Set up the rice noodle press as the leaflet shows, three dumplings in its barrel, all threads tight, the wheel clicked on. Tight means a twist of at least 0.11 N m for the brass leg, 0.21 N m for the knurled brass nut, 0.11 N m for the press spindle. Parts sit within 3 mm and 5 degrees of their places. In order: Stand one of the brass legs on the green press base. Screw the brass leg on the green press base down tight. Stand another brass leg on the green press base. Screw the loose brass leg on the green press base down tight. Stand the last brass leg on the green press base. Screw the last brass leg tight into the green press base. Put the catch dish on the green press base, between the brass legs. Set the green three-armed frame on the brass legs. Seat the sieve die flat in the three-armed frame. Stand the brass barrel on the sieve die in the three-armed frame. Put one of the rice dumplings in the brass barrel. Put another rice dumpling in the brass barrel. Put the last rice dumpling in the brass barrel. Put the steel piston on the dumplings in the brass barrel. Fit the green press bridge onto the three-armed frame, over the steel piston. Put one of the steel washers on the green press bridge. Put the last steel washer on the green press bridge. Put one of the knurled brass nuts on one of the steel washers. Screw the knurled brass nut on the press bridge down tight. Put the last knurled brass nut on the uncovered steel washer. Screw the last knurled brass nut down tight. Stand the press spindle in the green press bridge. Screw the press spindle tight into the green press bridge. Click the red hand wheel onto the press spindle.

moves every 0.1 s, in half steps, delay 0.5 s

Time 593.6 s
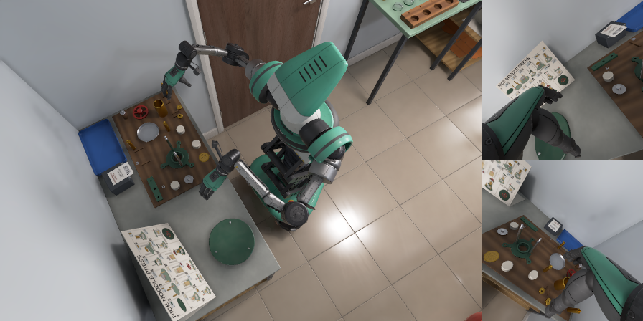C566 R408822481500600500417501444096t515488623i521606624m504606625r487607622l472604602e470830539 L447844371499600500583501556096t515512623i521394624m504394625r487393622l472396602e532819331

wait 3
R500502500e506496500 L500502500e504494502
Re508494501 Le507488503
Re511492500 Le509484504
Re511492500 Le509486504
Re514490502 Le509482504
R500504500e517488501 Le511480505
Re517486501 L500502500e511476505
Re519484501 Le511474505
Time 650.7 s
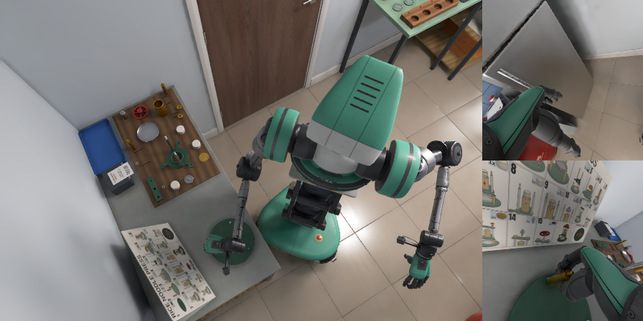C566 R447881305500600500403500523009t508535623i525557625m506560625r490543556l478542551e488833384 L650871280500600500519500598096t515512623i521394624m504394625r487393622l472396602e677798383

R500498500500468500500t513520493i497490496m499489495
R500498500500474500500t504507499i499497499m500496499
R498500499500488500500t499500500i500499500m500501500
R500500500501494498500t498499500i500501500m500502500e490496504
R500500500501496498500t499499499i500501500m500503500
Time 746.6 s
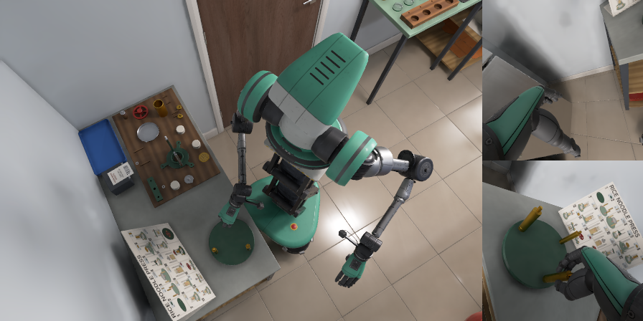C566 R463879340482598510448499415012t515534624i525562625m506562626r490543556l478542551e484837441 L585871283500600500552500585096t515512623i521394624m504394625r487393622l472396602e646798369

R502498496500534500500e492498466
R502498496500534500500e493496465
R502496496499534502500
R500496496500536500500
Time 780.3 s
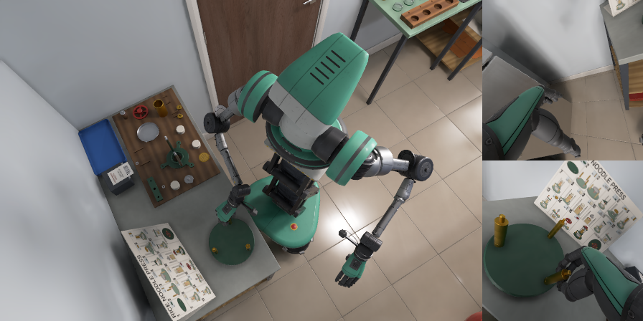C566 R462880340500600500421500438005t511535623i524560625m505550622r490543556l478542550e454824436 L585871283500600500552500585096t515512623i521394624m504394625r487393622l472396602e646799369

hold
hold
R501498492498480499500t514525488i498483493
R501498492498464499500t511519492i498487495m500498499e471478518
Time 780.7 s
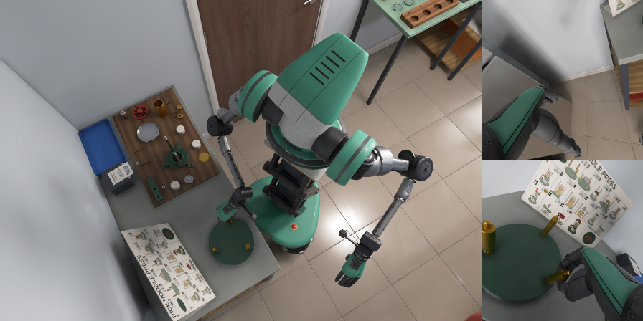C566 R462880340500600501413500451005t510536623i523560625m506551622r490543556l478542550e457826434 L585871283500600500552500585096t515512623i521394624m504394625r487393622l472396602e646799369

R503498493498472499500t504507498i499496499m500499500
R503498493498486499500t498500500i499500500m500501500
R503498493500492500500t498499500i500501500m500503501
R503498493500492500500t499499500i500501500m500504501
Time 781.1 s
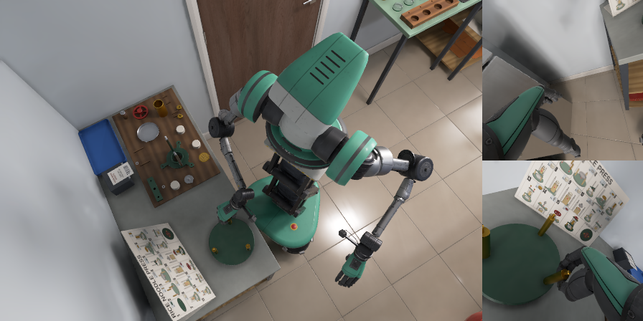C566 R462880340500600501412500453005t510536622i523560625m506551622r490543556l478542550e456826435 L585871283500600500552500585096t515512623i521394624m504394625r487393622l472396602e646799369

R502498494500482500500t500499500i500502500m500505501
R504498495499472497500t505499501i500498500m501503503r500497510l501498509
R502498496499480497500i501496500m501501503
R502500496500494500500m500505502
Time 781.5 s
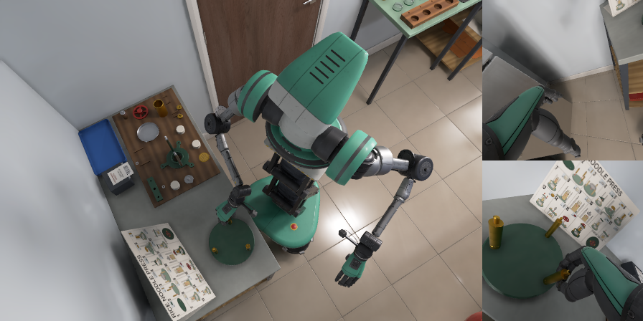C566 R462880340500600500421500439007t510534623i523562625m506550621r490543556l478542550e453823437 L585871283500600500552500585096t515512623i521394624m504394625r487393622l472396602e646798369

R503500497500502500500i500498500
Rt503513497i499497499m499496498r500501500
R503500499500502500500t504524492i498491496m499488495r500500497l500500497
R500500500500504500500
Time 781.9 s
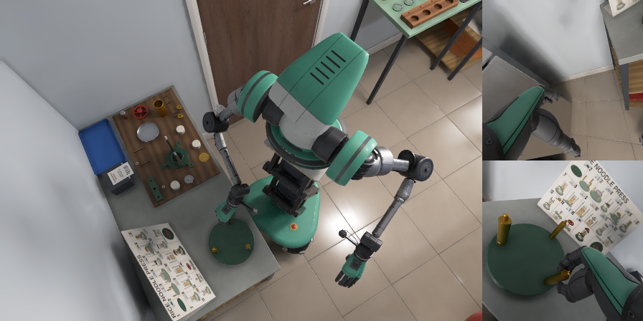C566 R462880340500600500430500428012t511531624i523562625m506554624r490541561l479540555e451821439 L585871283500600500552500585096t515512623i521394624m504394625r487393622l472396602e646798369

R500498500500504500500t504525491i498490496m500488495r500500497l501500497
R499498497500504500500t504527489i498488495m500488494r500500497l501501498
R499498497500512500500t503521493i498490497m500491496l501501498
R501498498500520500500t503524491i498489496m500490495r500500497l500500498
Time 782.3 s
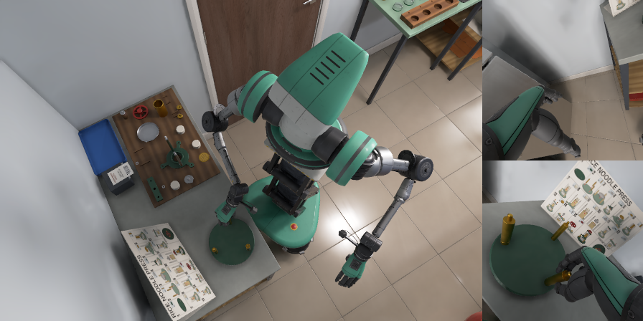C566 R463880339500600500430500429012t513531624i524560625m506557625r490540565l479540559e451821438 L585871283500600500552500585096t515512623i521394624m504394625r487393622l472396602e646798369

R501498498499522502500t504527489i497488496m500489494r500500497l500500498
R499498497499522502500t505529487i497486495m500487493l500500498
R499498497500524500500i497487495r500501498l500501498
R499498497500524500500l500501498
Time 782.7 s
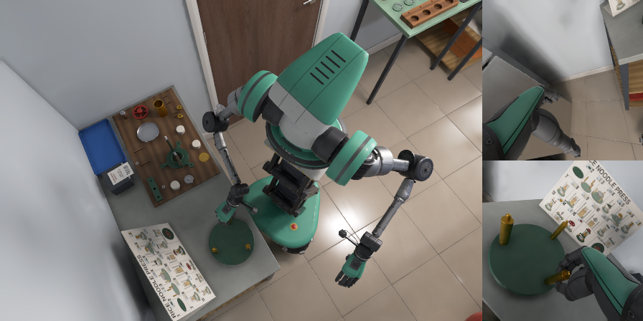C566 R463880340500600500427500431010t513533624i524560625m505555625r490540561l479540556e452822438 L585871283500600500552500585096t515512623i521394624m504394625r487393622l472396602e646798369

R501498498500524500500r500501499
R501498498500522500500
Rt509529488m499485492r499501499l500501499e503502488
R501498498500504500500
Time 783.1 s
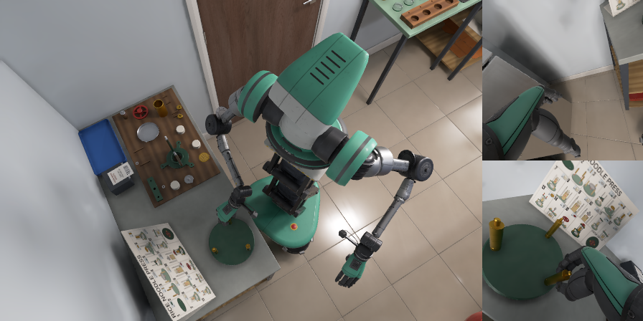C566 R462880340500600500417500444009t511533624i524559625m506555625r490540558l479540553e456825435 L585871283500600500552500585096t515512623i521394624m504394625r487393622l472396602e646798369

hold
Rr500502499
R503498493499502497500
R503498493498508499500
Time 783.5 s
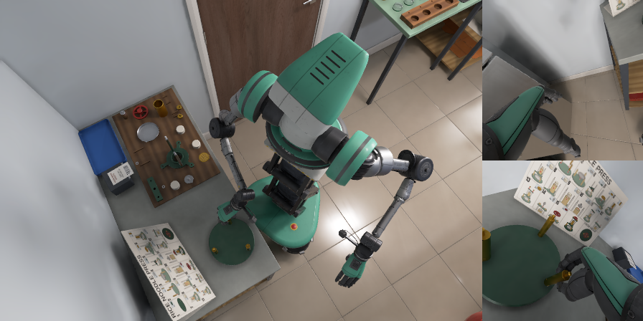C566 R462880340500600500409500458009t509534623i524559625m507556625r490541557l478541551e458827432 L585871283500600500552500585096t515512623i521394624m504394625r487393622l472396602e646798369

R505498493498514499500
R505498493498518499500t509529487m495484491
R503498493500520500500
R503498493500520500500
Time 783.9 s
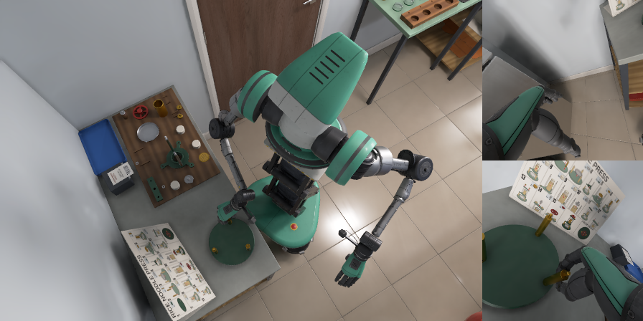C566 R462880340499600501409500459009t512533624i524559625m510556625r490543556l478542551e458827432 L585871283500600499552500585096t515512623i521394624m504394625r487393622l472396602e646798369

R505498493498520499500
R504498495498520499500t513529487i498490496m495483490
R502498494499520497500
R503498493501522498500
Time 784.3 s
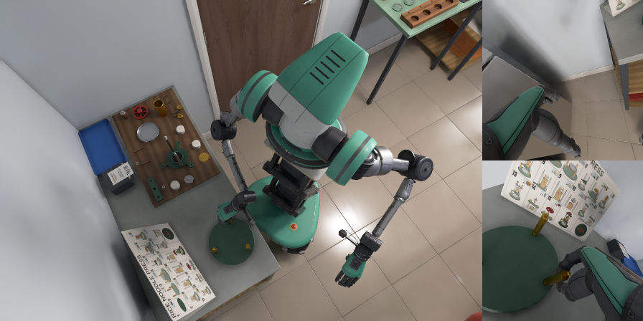C566 R462880340499600500405499470009t510533623i524558624m510556625r490543556l478542551e461829430 L585871283500600500552500585096t515512623i521394624m504394625r487393622l472396602e646798369

R503498493500520500500t515529487m495482489
R503496493498512499500
hold
Rt516527488i497487495m499493497
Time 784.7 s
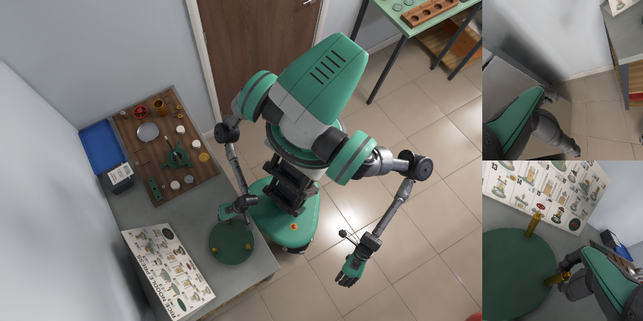C566 R462880340499600500401499485008t508534623i524558624m510556625r490543556l478542551e465830427 L585871283500600500552500585096t515512623i521394624m504394625r487393622l472396602e646798369

Rt514526489
R500496489500496500500
R499498491500480500500
R499498491500468500500t512520492i498489496m500496498e471488518
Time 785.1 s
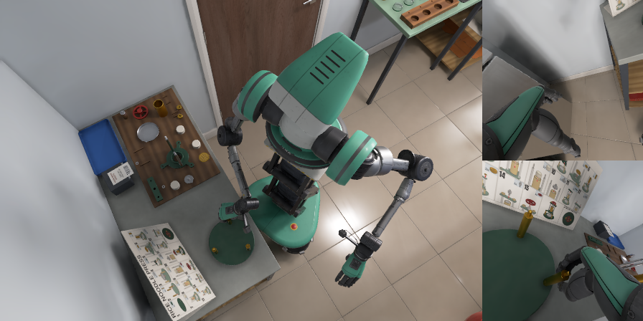C566 R463880341500600500400500496002t509536622i524560625m506547620r490543556l478542551e467831425 L585871283500600499552500585096t515512623i521394624m504394625r487393622l472396602e646798369

R499498491498474499500t504507498i500496499m500499499
R499498491498486499500t499500500i501500500m500501500
R499498491500492500500t499499500i500501500m500502500
R499498491500494500500t500499500i500502500m500503501
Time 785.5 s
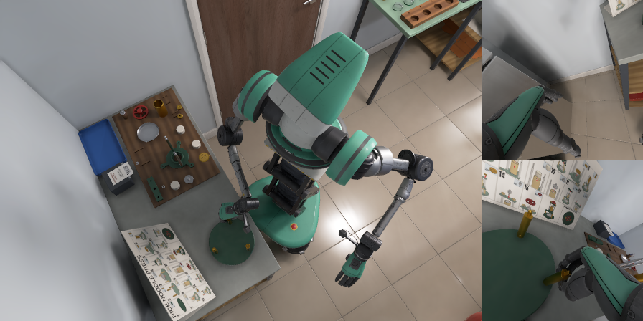C566 R463880341500600501400500493002t509536623i523560625m505547621r490543556l478542551e466830426 L585871283500600499552500585096t515512623i521394624m504394625r487393622l472396602e646798369

Rt500499500i499502500m500504501
Rt501495500i500506500m500511502r500499501l500499501
Rt504493501i500506500m501520504r500499502
Rt505494501i500504500m501523505r500498506l501498505
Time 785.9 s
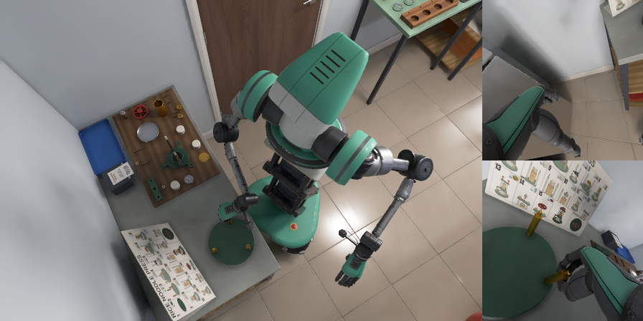C566 R462880341500600500403500478005t509534623i524561625m505547621r490543556l478542551e462829429 L585871284500600499552500585096t515512623i521394624m504394625r487393622l472396602e646798369

Rt504497501i500501500m501509503r500498503l500499503
Rt502496501i501505501m500503501r500499503l500499502
Rt501480502i501524500m500512501r500499506l500499502
Rt499459497i499543493m500535497r498511537l501498520
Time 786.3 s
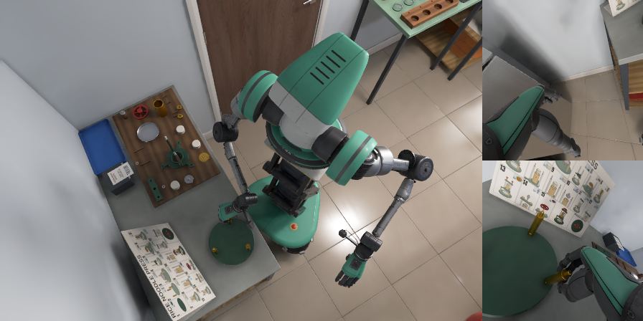C566 R462880340500600500403500476013t509531623i523565625m505552621r490543556l478542551e462829429 L585871283500600500552500585096t515512623i521394624m504394625r487393622l472396602e646798369

Rt500448487i498549486m499551490r496549553l498520546
Rt501456481i497539482m498544486r496585537l493564542
Rm498531485l490584511
Rt501489490r502541493l492566485
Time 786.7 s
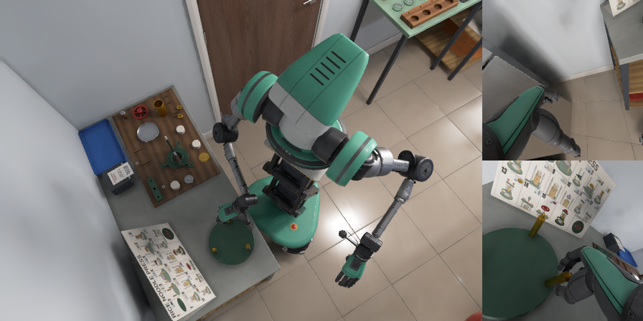C566 R462880339500600500403500476030t514525625i524571626m506567625r490541561l478540555e462829428 L585871283500600500552500585096t515512623i521394624m504394625r487393622l472396602e646798369

Rt501497496r502517492l498530480
Rt501500500i500499501m500499501r501505498l501506494
R492492503500498500500t500501501i500499501m500499501
R481484509500494500500t500507505i500496503m500497502
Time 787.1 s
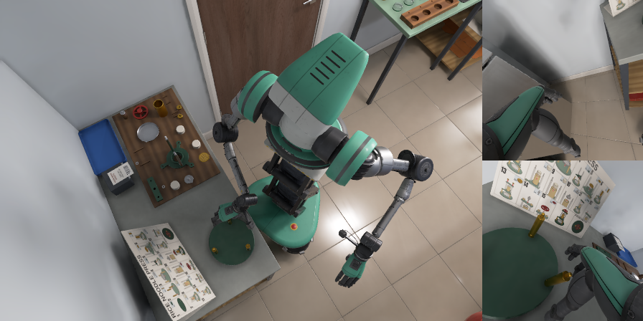C566 R462880339500600500403500476096t514469612i522625611m505620615r486601616l474577606e462829428 L585871283500600500552500585096t515512623i521394624m504394625r487393622l472396602e646798369

R464472518501490498500t500502502i500498502
R451462525501488498500t500507505i500496503m500497502
R437452532500484500500t500498498i500500501m500500501r500501500
R426444537500480500500t500499499i500500499
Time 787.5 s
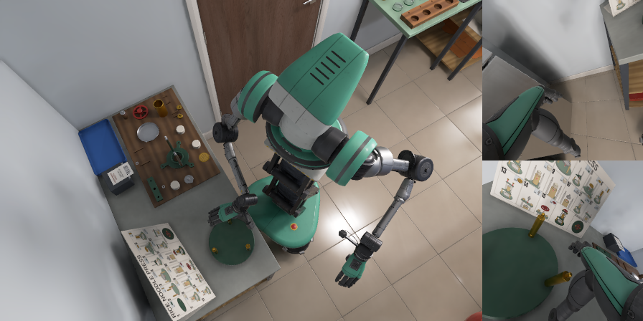C566 R462880340500600500403500475096t515464607i521629608m504629610r488628607l470623586e461829429 L585871283500600500552500585096t515512623i521394624m504394625r487393622l472396602e646798369

R421438539500478500500i500501499e443442563
R421436539500478500500t500499500r500499500e445434564
R421438539501478498500
R421440539499480497500
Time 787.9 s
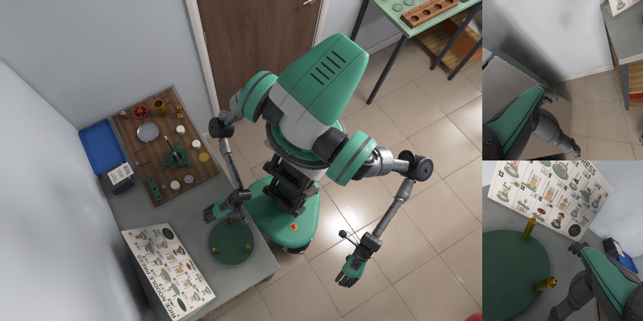C566 R454873344500600500405500468096t515469611i521625611m504626611r487627607l470622587e454824437 L585871283500600500552500585096t515512623i521394624m504394625r487393622l472396602e646798369

R427442535498482499500
R437448532500482500500
R451460525500486500500
R464472518500492500500
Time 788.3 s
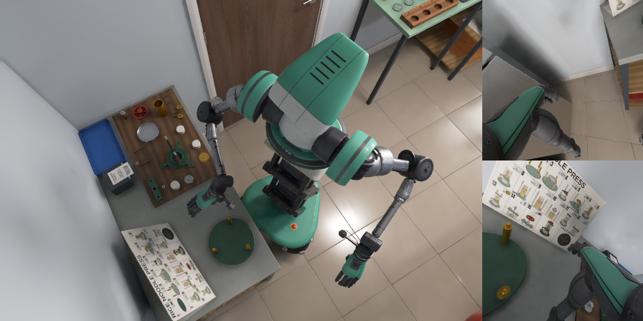C566 R437860352499600500412500452096t515467610i521626610m504627612r487627607l470622587e442810451 L585871283500600500552500585096t515512623i521394624m504394625r487393622l472396602e646798369

R479484509500496500500
R492494503
R497498501
hold
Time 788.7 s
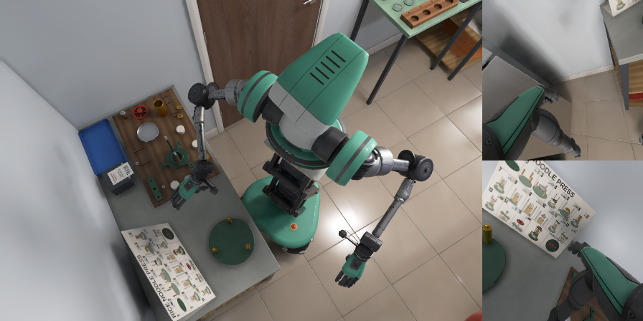C566 R422848360500600500420500440096t515467610i521626610m504627612r487627607l470622587e437797462 L585871283500600500552500585096t515512623i521394624m504394625r487393622l472396602e646798369

hold
Re506512500
R501500498e518536499
R503502499500498500500e529554497
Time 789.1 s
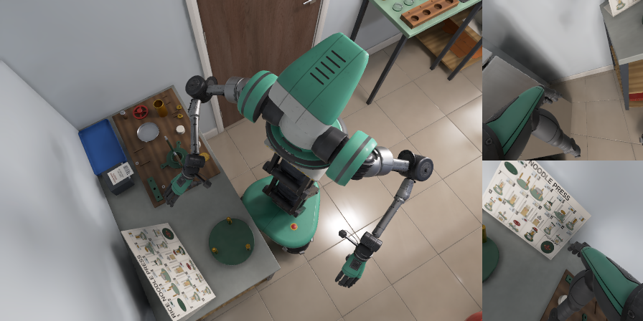C566 R418845361500600500422500437096t515467610i521626610m504627612r488627607l470622587e437794463 L585871283500600500552500585096t515512623i521394624m504394625r487393622l472396602e646798369

R503502499e536562496
Re541564489
Re548566483
R501500498e552568478
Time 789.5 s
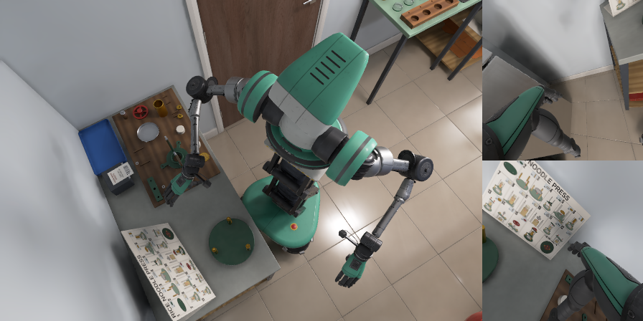C566 R418845361500600500422500437096t515467610i521626610m504627612r488627607l470622587e439798463 L585871283500600500552500585096t515512623i521394624m504394625r487393622l472396602e646798369

Re556566474
Re561564467
R503500499e564558461
Re563552457
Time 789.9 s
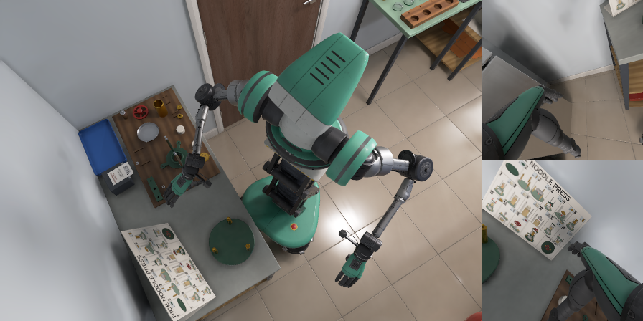C566 R418845361500600500422500437096t515467610i521626610m504627612r488627607l470622587e448812461 L585871283500600500552500585096t515512623i521394624m504394625r487393622l472396602e646798369

Re543534468
hold
hold
hold
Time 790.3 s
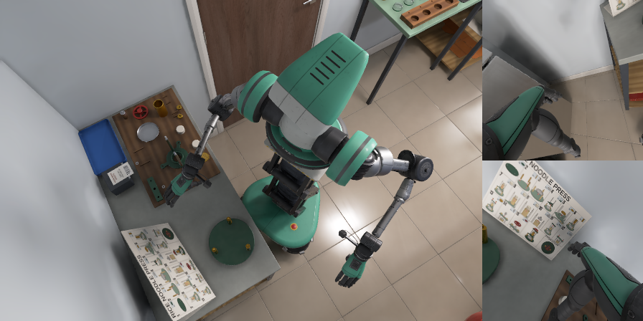C566 R418845361501600500422500437096t515467610i521626610m504627612r488627607l470622587e461825454 L585871283500600500552500585096t515512623i521394624m504394625r487393622l472396602e646798369

B500499500
B499494499
B497488497
B496481494
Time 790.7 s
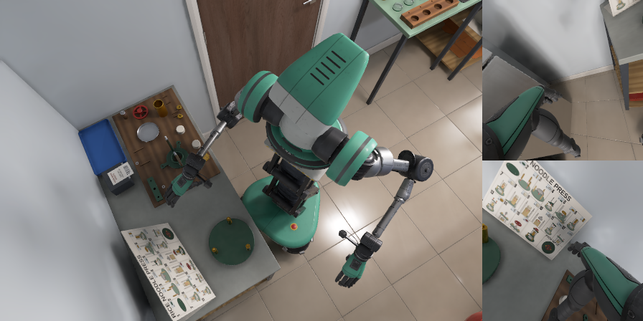C566 R419846361500600500422500437096t515467610i521626610m504627612r488627607l470622587e466830450 L585871283500600500552500585096t515512623i521394624m504394625r487393622l472396602e646799369

B495475492
B494469491
B493465490
B492461489
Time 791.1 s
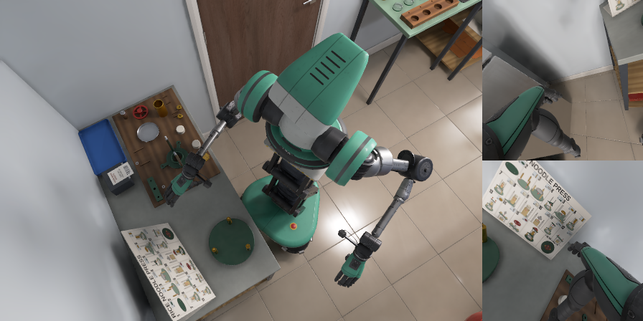C566 R417845363500600500422500438096t515467610i521626610m504627612r488627607l470622587e465830453 L583872284500600500553500585096t515512623i521394624m504394625r487393622l472396602e644798371

B490457488
B490454487
B490452486
B489451486
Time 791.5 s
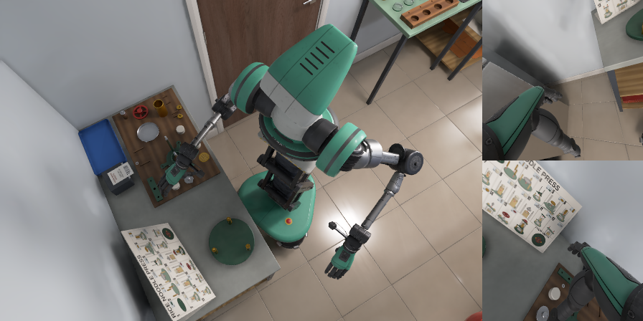C566 R408845378500600500420500440096t515467610i521626610m504627612r488627607l470622587e458830465 L572871294500600500555500584096t515512623i521394624m504394625r487393622l472396602e636798379

B489450486
B490451486
B490453487
B491456488
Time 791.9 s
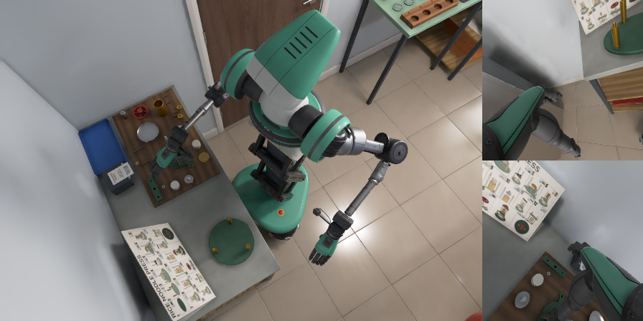C566 R395845399500600500418500443096t515467610i521626610m504627612r488627607l470622587e449830485 L556871310500600500558500581096t515512623i521394624m504394625r487393622l472396602e623798391

B492460488
B492464489
B493468491
B494473493
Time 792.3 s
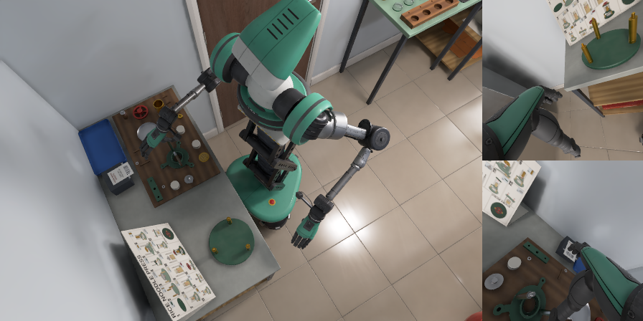C566 R382846423500600500416500446096t515467610i521626610m504627612r488627607l470622587e440830506 L539871327500600500562500579096t515512623i521394624m504394625r487393622l472396602e609799405

B496480494
B497486496
B499492498
hold
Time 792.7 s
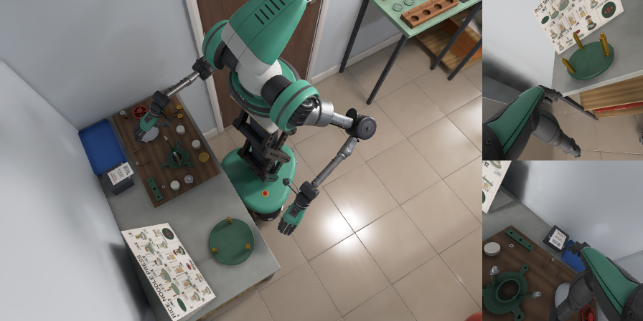C566 R373846442500600500414500449096t515467610i521626610m504627612r488627607l470622587e433830522 L527871340500600499564500577096t515512623i521394624m504394625r487393622l472396602e600799416

hold
hold
hold
hold
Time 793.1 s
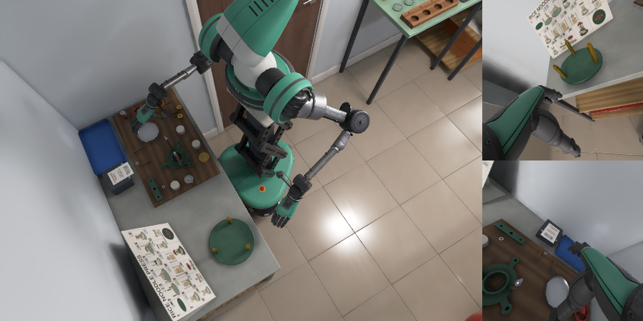C566 R369846449500600500413500450096t515467610i521626610m504627612r488627607l470622587e431830529 L522871346500600499565500576096t515512623i521394624m504394625r487393622l472396602e596799421

R492514508500498500500
R486528514500494500500
R478546521500492500500
R471560527500490500500
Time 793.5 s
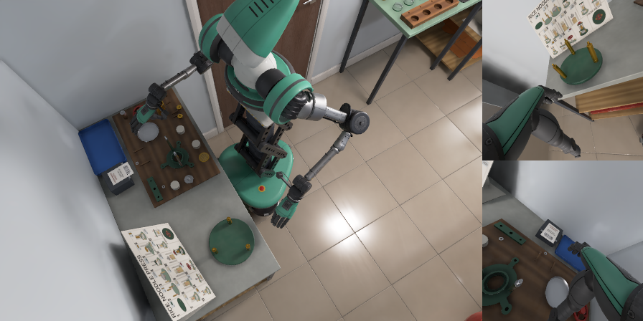C566 R370845449500600500413500450096t515467610i521626610m504627612r488627607l470622587e431830529 L522871345500600500565500576096t515512623i521394624m504394625r487393622l472396602e596799421

R462574534500488500500
R457582541500486500500
R455588542499484502500
R455586542499484502500
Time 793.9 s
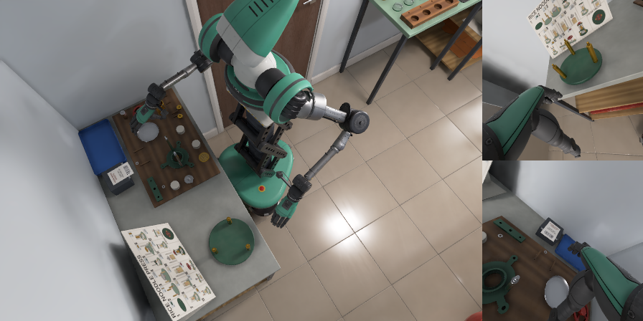C566 R367851451500600500415500447096t515467610i521626610m504627612r488627607l470622587e432829532 L522871345500600500565500576096t515512623i521394624m504394625r487393622l472396602e596798421

R461578538499488502500
R467566532499490502500
R475550524499492502500
R480534516500494500500
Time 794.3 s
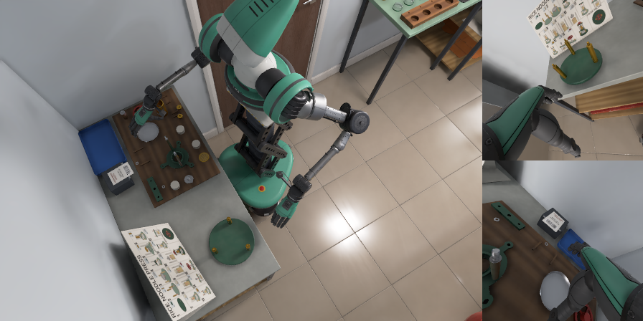C566 R358869459500600501421501438096t515467609i521626610m504627612r488627607l470622587e432827538 L522871345500600500565500576096t515512623i521394624m504394625r487393622l472396602e596798421

R490518509
hold
R502498501499500502500
hold
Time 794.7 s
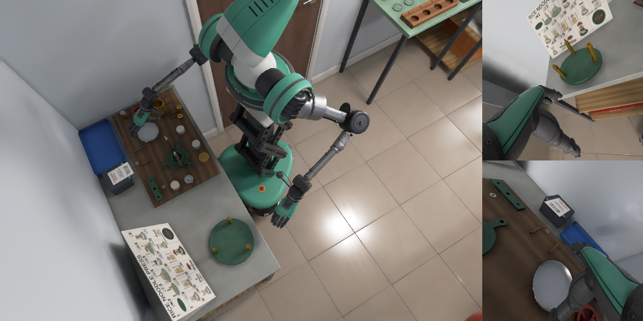C566 R350884466500600500427500432096t515467609i521626610m504627612r488627607l470622587e430825539 L522871345500600500565500576096t515512623i521394624m504394625r487393622l472396602e596798421

R500500500
hold
hold
hold
